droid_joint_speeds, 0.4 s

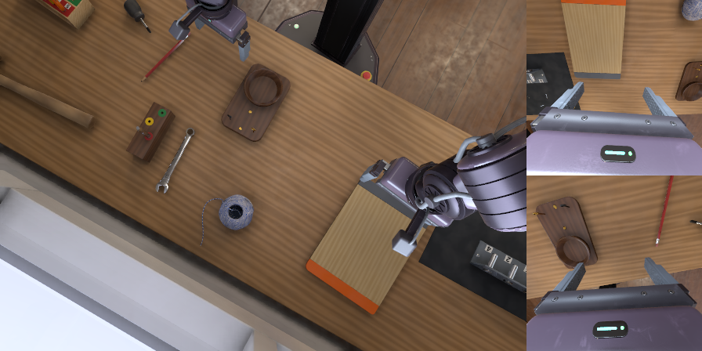R joints 0 -1 -17 103 -5 -103 22, 430 -108 125, 0 0 -100, 0 -100 0, 110. L joints 79 57 -86 82 -84 -5 114, 513 356 220, 0 0 -100, 0 -100 0, 110. Torso joints 930. Base. Camera 692 189 838, -11 -7 -99, -60 80 1

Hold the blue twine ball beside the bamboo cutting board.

[0.00, 0.00, 0.01, 0.00, 0.00, 0.00, -0.01, 0.00, 0.00, 0.00, 0.00, 0.00, 0.00, 0.00, 0.01, 0.00, 0.000, 0.036, 0.147, 0.006]
